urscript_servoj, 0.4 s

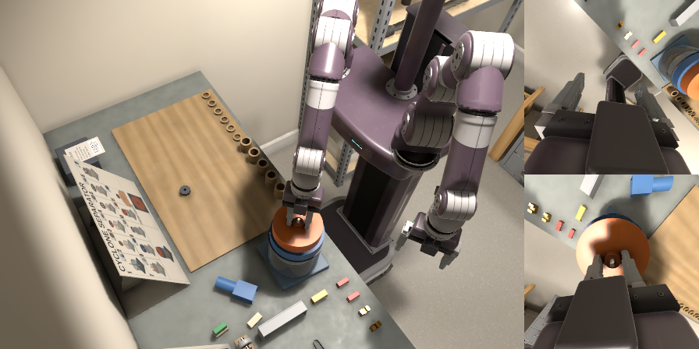R joints -46 30 32 77 0 31 1, 396 156 233, 12 12 -98, 71 -71 0, 37. L joints 52 3 17 125 0 34 -20, 233 411 320, 0 1 -100, 53 -85 0, 94. Torso joints 849. Base. Camera 805 601 1313, -31 -47 -82, -85 53 1
servoj([-0.7971, 0.5247, 0.5538, 1.3396, 0.0016, 0.5476, 0.0116]) # right
rq_move(156) # right
servoj([0.9062, 0.0513, 0.3035, 2.1804, -0.0017, 0.5985, -0.3466]) # left
rq_move(0) # left
set_torso([0.849])
set_base([0.000, 0.000, 0.0000])

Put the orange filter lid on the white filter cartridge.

servoj([-0.7957, 0.4874, 0.5474, 1.3610, 0.0048, 0.5691, 0.0084]) # right
set_base([0.000, 0.000, 0.0003])
